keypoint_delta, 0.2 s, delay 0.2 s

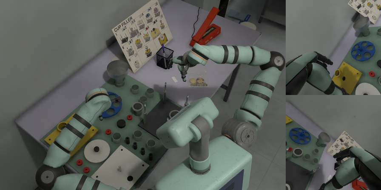R 140 897 851, 0 100 0, -60 0 80, 81, tips 13 -10 103, 18 89 104, 3 90 105. L -209 932 673, 0 100 0, 60 0 -80, 56, tips 13 8 104, 13 -86 105, 5 -37 62. Base. Camera 1993, -1 78 63, 100 1 0

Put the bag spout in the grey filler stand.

R500500501501501499501501499 L535534542487500505514499498t500495500i500504500m501500500 B500500500
